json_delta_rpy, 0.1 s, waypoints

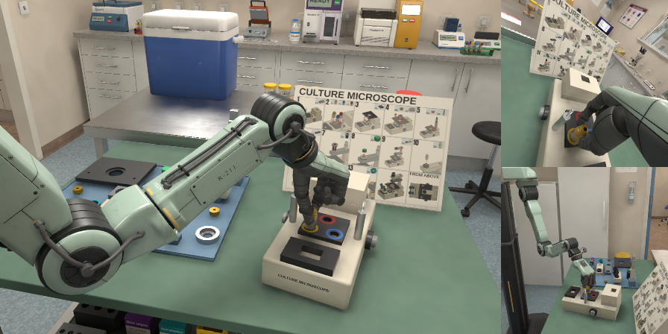R 442 -513 120, -1 -1 -100, 58 -82 0, 4, tips 10 39 149, 30 71 151, 8 54 84, -14 50 74. Camera -233 -367 561, 89 -2 -45, -1 -100 3

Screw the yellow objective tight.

{"arm": {"position": {"x": 0.3, "y": 0.3, "z": 0.9}, "rotation": {"roll": -0.4, "pitch": -0.6, "yaw": 0.5}, "grip": 0.00, "thumb": {"thumb_x": 11.4, "thumb_y": 4.2, "thumb_z": -1.8}, "index": {"index_x": -7.7, "index_y": -4.4, "index_z": -2.9}, "middle": {"middle_x": 0.0, "middle_y": 0.0, "middle_z": -0.4}, "ring": {"ring_x": 0.0, "ring_y": 0.0, "ring_z": -0.3}}}
